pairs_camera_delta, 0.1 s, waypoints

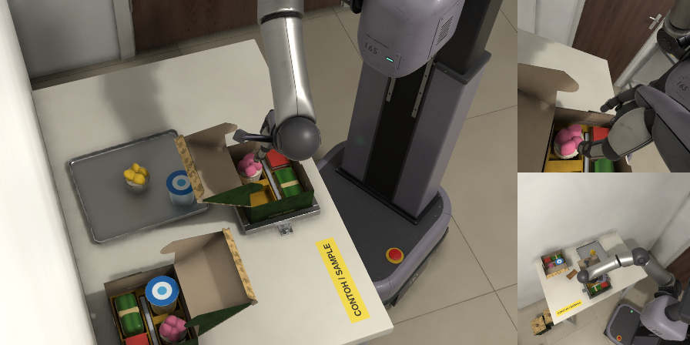R 4 -53 1512, -37 47 80, 18 -81 56, 33, tips 12 8 105, 13 71 106, 5 36 62, -8 33 55. Base. Camera 1311, 4 -57 -82

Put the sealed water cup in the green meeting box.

position x=+5 y=-7 z=-7 rotation rx=+0.1 ry=+0.0 rz=+0.1 grip=-1 thumb thumb_x=+0 thumb_y=+1 thumb_z=+0 index index_x=+0 index_y=-1 index_z=+0 middle middle_x=+0 middle_y=+0 middle_z=+0 ring ring_x=+0 ring_y=+0 ring_z=+0 | base forward=+0 left=+0 turn_left=+0.0
